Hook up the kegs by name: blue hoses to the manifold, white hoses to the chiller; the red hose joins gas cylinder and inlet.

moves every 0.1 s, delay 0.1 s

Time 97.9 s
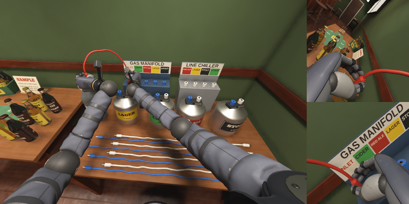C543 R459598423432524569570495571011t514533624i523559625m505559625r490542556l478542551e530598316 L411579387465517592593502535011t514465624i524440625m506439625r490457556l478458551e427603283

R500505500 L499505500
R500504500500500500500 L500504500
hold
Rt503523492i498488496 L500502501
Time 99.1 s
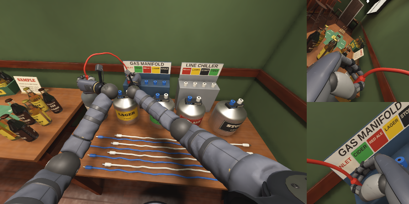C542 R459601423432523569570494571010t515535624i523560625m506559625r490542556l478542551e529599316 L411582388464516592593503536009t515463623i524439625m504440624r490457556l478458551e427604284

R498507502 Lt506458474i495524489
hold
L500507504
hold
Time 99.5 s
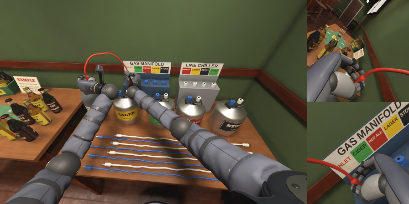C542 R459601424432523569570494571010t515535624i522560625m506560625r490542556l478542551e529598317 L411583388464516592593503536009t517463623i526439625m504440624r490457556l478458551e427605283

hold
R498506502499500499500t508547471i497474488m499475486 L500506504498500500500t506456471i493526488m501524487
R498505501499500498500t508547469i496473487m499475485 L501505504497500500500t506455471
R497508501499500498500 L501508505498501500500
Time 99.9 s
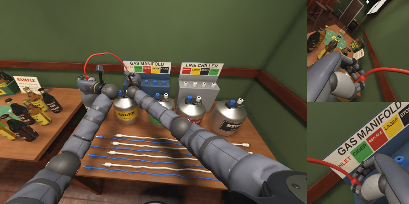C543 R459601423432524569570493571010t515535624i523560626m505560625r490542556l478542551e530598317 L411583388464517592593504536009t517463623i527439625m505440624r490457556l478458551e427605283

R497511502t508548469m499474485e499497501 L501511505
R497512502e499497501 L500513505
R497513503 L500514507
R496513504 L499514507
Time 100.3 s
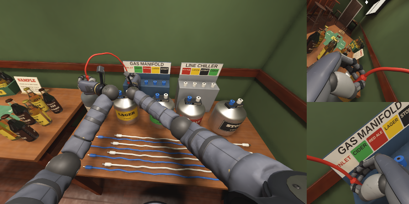C542 R458602424432524569570492571010t516536624i526560626m507560626r490542556l478542551e529597318 L411583388464517592593505535009t518462623i528438626m506439625r490457556l478458551e427605284

hold
hold
hold
hold
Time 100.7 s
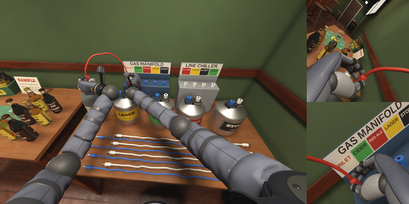C542 R458602424432524569570492571010t516536624i526560626m507560626r490542556l478542551e529597318 L411584389464516592593505536009t518462623i528438626m506439625r490457556l478458551e427605284

R498512503499500501500 L500512508496500500500
L501512508495500500500
R497515504 L501514508496501500500
R496518504e499498501 L501517508497501499500t505456471i491528487m498527485
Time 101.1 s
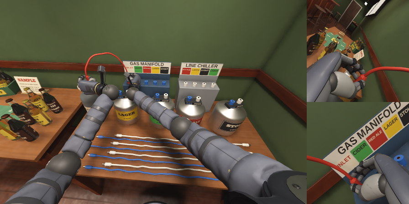C542 R458602424432523570570492571010t516536624i526560626m507560626r490542556l478542551e529598318 L411584389463518591593508536009t518461623i528438626m506438625r490457556l478458551e428604285

R496520504498499500500e500498502 L500520509e500501500
R497521505e499499501 L500522509e500501500
R496522506e497500499 L499521509
R496522506 L500520509
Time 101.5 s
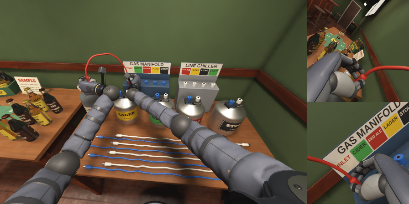C542 R458603424431522570570491571010t517536624i526560626m507560626r490542556l478542551e529596319 L411585390463518591593508536008t518460623i527437626m507438626r490457556l478458551e427604285

R496522505 L500520509
hold
hold
R498509503 L500510504
R500500501 L500500501
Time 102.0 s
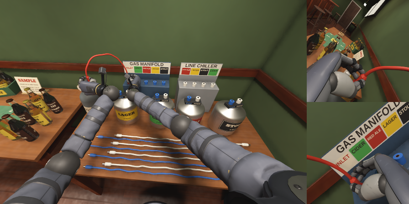C542 R458604425431522570570491571010t517536624i526560626m507560626r490542556l478542551e529596320 L411585390463518591593509536008t518460623i527437626m507438626r490457556l478458551e427604286

R500496501 L500496501
R500494500 L502495501
R499494500 L503496501t506468477
L500497500t505475482i495520490m499513492
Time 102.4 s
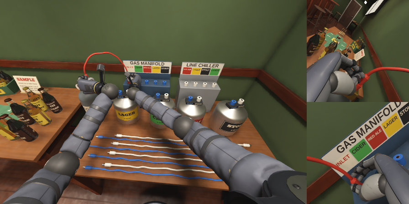C543 R459602422432524569570493572009t515536624i526560626m506560626r490542556l478542551e533597317 L412583387464521591593508535000t516444616i524446623m505451620r490457556l478458551e427604283

Lt499515508i500497502m501495505r500503510l501502508
Lt499513508i500499502m501496505
Li500500502m501498504
L496503500i499503501m501499502
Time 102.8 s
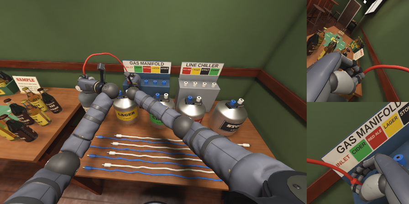C543 R459602422432524569569493572009t514535624i525559626m506560626r490542556l478542551e532597317 L412582387465521591594508535000t516447620i524445625m506450623r490460564l479461558e427604283

L495504501t499504502i498504499m500501500
Lt498506502i499502499r500500498l500500498
L495504500t498506501m500499500r500500497
R499500499500500500500 L499500499500500500500i500501500r500500497l500500497
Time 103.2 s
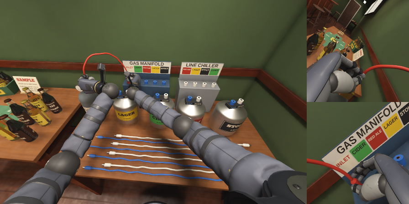C543 R458602422431524569569493572009t514535624i525559625m506560626r490542556l478542551e532597317 L412582388465520591594508535000t516448621i525447626m506452624r490460565l479461559e427604283

Li500500501m500499501r500499498
L497500500t497506502m499498501r500499498l500499498
Lt498505502m500498501
Li499500500
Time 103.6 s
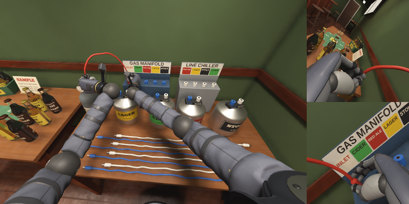C543 R458602422431524569569494572009t514535624i525559626m506560626r490542556l478542551e532597317 L413582387465520592594508534000t516450620i525448626m505453624r490459562l478460556e427604283

Lt500493497i498505497m500503498
Lt502476486i495515492m499512492r500500499
Lt504468479i494519489m498516489r500499498l501500498
Lt503473483i494516492m499513491r500499498
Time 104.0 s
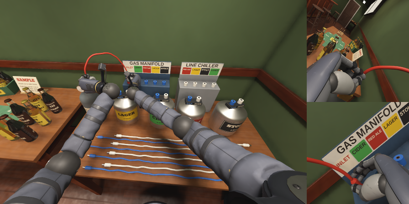C543 R458602422431524569569494572009t514536624i525559626m506560626r490542556l478542551e532597317 L413582388465520592594508534000t516449620i526449625m505454623r490459561l478460555e427604283

Lt502479489i494512494m499507496r500499498
Lt504484492i498511495m500501500
Lt504487494i500509496m500499502
Lt503492496i498506497m500498502r500500501l500500501
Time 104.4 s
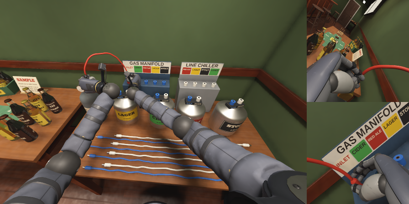C543 R458602422431524569569494572009t514536624i526559626m506560626r490542556l478542551e532597317 L413582388465520592594508534000t515446620i523450624m505461619r490458559l479460553e427604283

Lt501498499i498503498m501496502
Lt500503502i498501500m501494504r500501502l500500502
Lt500505502i499501500m501493504r500501502l500501502
Lt500505502l500500502
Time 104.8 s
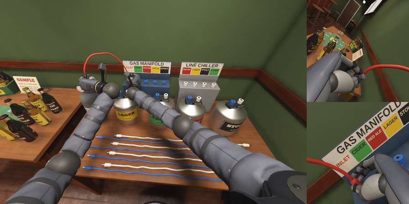C543 R458602422431524569569494572009t514536624i526559626m506560626r490542556l478542551e532597317 L413582388465520592594508534000t515445620i524449624m505459619r490458560l479460554e427604283

R499501500 L495502498t500509503i500498500m501490505r500500502l500500501
R499502500 L496502495t500517504i501492501m501482506l500500502
L498502492t500524504i501486501m501476506r500500502l501501503
R499502500 L499502490t499526505i501485502m501476507r500500502
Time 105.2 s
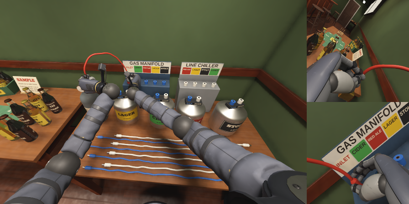C543 R458602422431524569569493572009t514536624i526559626m506560626r490542556l478542551e532597317 L414582387465520592594508534000t516446619i524449624m505458619r490459562l478460557e427604283

L499502488t499525506l500500502
L501501488t498518504i499494501m501487504r500500502l500500501
L504501489
L504499491r500501501
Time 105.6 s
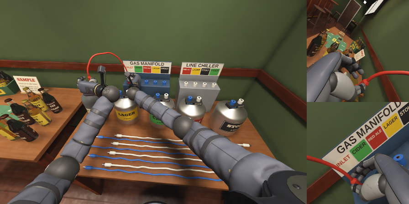C543 R459602422432524569570493572009t514536624i526559626m506560626r490542556l478542551e532597317 L415582383465520591594508534019t515469624i525435626m506436625r490459564l479461559e427608280

L502500494t501500500
L501501497t500499500
L500500499
R500502500
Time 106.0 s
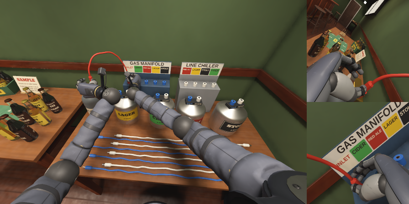C543 R459602422432524569570493572009t514536624i526559626m506560626r490542556l478542551e532597317 L416582379465520591594508534024t515473624i524434626m507434625r490460566l479461560e427609278

hold
L500500500
hold
hold
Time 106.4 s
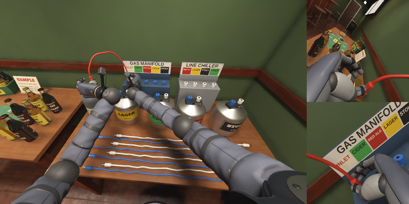C543 R459602422431524569569493572009t514536624i526559626m506560626r490542556l478542551e532597317 L416582379465520591594508535023t515472624i524434626m507434625r490460566l479461560e427609278

hold
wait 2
Rt508548469i493473487m498472484 L500499500
R501501499t507542476i494478490m498477488r499500501l500500501 L500498499
R503499497500499499500t503521491i497491496m499490494r500500503l501498503 L502495496
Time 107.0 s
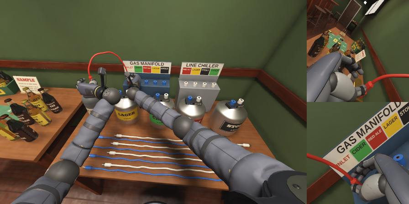C543 R459602422431524569569493572009t514536624i525559626m506560626r490542556l478542551e532597317 L416582379465520591594508535023t515472624i524434626m507434625r490460566l479461560e427609278

R505497495500498497500t501498499i500502499m500502498r500498508l501498504 L504493491
R509494490499496494500t501492500i502505499m499506499r500499505l501498507 L506498484
R512491485499494491500t501490501i500506500l500499505 L508508479e495511487
R513492482500493489500t500493501r500500502 L506527479e494517481
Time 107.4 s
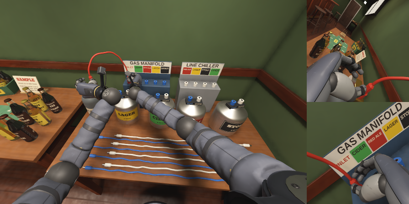C543 R461601420431528566567490574013t515534623i524562625m506562624r490541562l479539556e538599317 L418580375465520591594508534023t515472624i524434626m507434625r490460566l479461560e427611277

R513495481500492488500i500501500l500500502 L500543483e495521475
R512498480500491487500r500500502 L498550484e496522472
R512498479500491487500r500500502 L498549483500501500500e494519471
R512500477500491488500 L498546481499506502500e486518466
